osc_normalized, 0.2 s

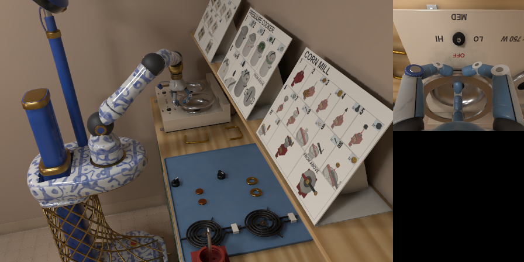R 434 333 101, -1 1 -100, 49 87 0, 23, tips 0 -20 131, 15 8 131, -19 10 131. Base. Camera 264 -1502 1034, 11 85 -52, 98 -18 -8

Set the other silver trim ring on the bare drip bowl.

[0.004, 0.035, -0.050, 0.011, 0.029, 0.001, 0.89, 0.000, 0.000, 0.000, 0.000, 0.000, 0.000, 0.000, 0.000, 0.000, 0.000, 0.000, 0.000]
